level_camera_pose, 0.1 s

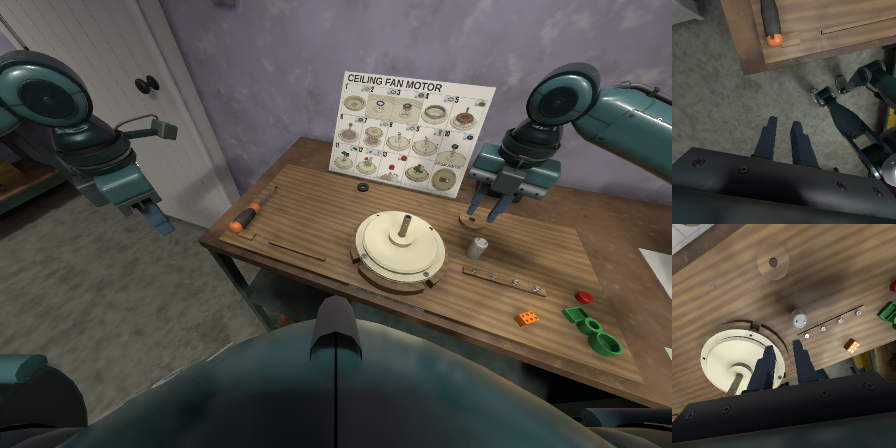R 287 311 312, 0 100 0, 83 0 -56, 25. L -303 290 262, 0 100 1, 71 0 -71, 20. Base. Head 0 48. Camera 464, 0 74 67, 100 0 0
R572578328500600500583500444025 L424572316500600501571500429020 B500500500 E500500

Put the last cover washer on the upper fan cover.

R569584340500600500592500462025 E500499
